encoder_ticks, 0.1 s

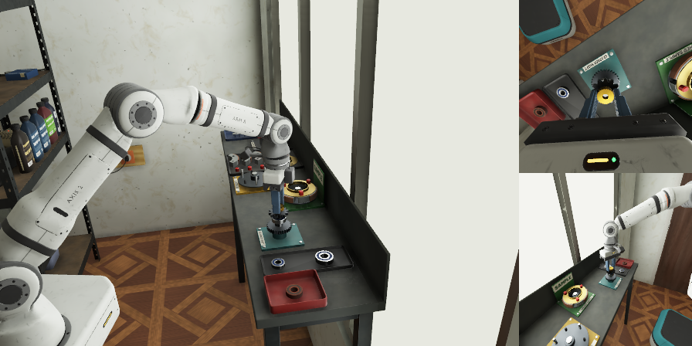R joints -42 44 72 0 64 53, 548 436 106, 0 0 -100, 19 98 0, 29. Torso joints 504. Camera 635 -608 700, -11 90 -43, 99 10 -5
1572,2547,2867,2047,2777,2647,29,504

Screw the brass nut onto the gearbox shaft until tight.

1574,2547,2868,2046,2777,2999,1,504
